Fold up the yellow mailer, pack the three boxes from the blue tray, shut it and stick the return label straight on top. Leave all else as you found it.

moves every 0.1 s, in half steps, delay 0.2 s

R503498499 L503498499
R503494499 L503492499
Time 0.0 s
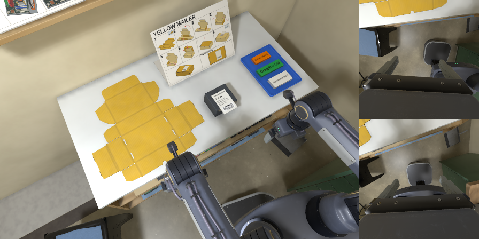C566 R586704320500600500595500530110e622637250 L498700277500600500595500530110e535636208

R503480499e500482500 L503478499e500482500
R504464497e501464498 L504464497e501464498
R504456497e501456498 L504458497e501458498
R503460499e500460500 L504460497e500458500
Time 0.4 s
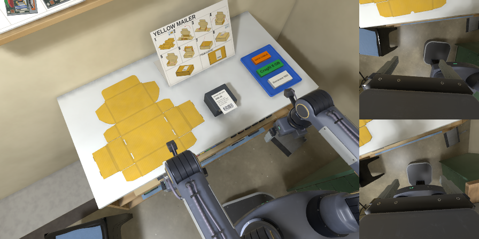C566 R586700320500600500595500530110e622636250 L498697277500600500595500530110e535634209

R503472499e500468500 L503470499e500466500
R503490499
hold
hold
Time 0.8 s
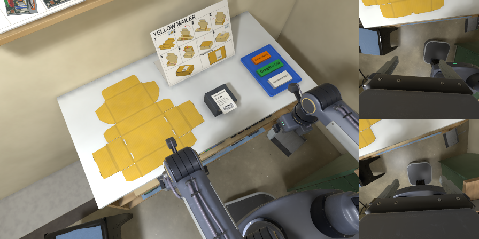C566 R586693320500600500595500530110e622627250 L498690277500600500595500530110e535626208

hold
hold
B500501500
B503506503
B507516507
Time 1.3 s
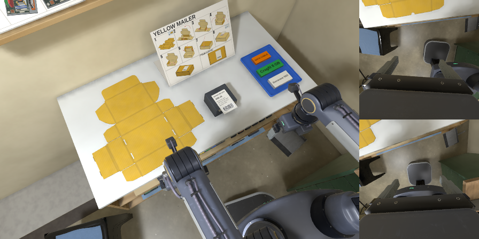C566 R586693320500600500595500530110e622627250 L498690277500600500595500530110e535626208

B511526511
B514534514
B518542517
B521550520
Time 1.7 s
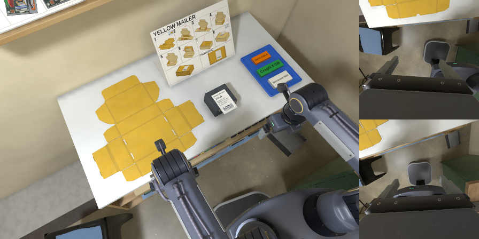C566 R575693320500600500595500532110e614627251 L489690275500600500595500533110e528626208

B522555523
B523558524
B524560525
B525561525
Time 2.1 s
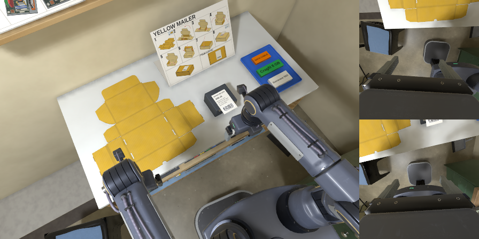C566 R544693319500600500592500538110e590627253 L461690269500600500592500539110e507626204

B525561525
B523556523
B522552522
B519546519
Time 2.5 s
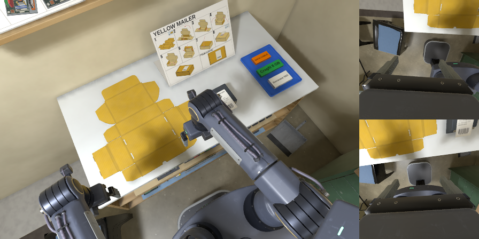C566 R509693316500600500589500545110e559627253 L429690260501600500589500546110e480626198

B516539516
B513531513
B510523510
B505513505
